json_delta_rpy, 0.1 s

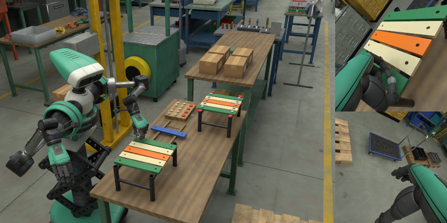R 287 -576 305, 0 1 -100, 70 -71 0, 96, tips 15 -12 123, 21 106 124, 4 106 125, -13 107 122, -28 104 102. L 429 -57 166, 1 -3 -100, -77 64 -3, 5, tips 18 -32 106, 19 -60 108, 6 -45 63, -10 -42 56, -22 -42 51. Base. Camera 948 -1514 1179, -21 85 -48, 97 23 -2

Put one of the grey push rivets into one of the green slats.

{"left": {"position": {"x": -0.6, "y": 0.4, "z": -1.2}, "grip": 0.00}}
